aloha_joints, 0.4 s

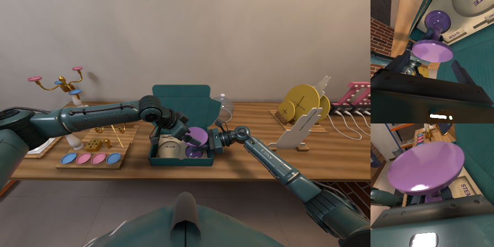R joints 31 31 -39 88 -76 62 -71, 474 -41 69, 3 93 -37, 100 -4 0, 32. L joints 81 34 -87 110 73 -51 15, 465 -22 158, 28 -58 -76, 90 43 0, 104. Torso joints 404. Base. Head 0 41. Camera 113 0 520, 75 0 -66, 0 -100 0
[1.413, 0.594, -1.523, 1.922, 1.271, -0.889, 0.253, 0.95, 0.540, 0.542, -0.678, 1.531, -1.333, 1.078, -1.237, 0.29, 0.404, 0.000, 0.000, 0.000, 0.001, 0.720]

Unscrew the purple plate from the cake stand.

[1.489, 0.465, -1.519, 1.813, 1.342, -1.027, 0.291, 0.42, 0.540, 0.543, -0.678, 1.532, -1.334, 1.078, -1.237, 0.00, 0.404, 0.000, 0.000, 0.000, 0.002, 0.720]
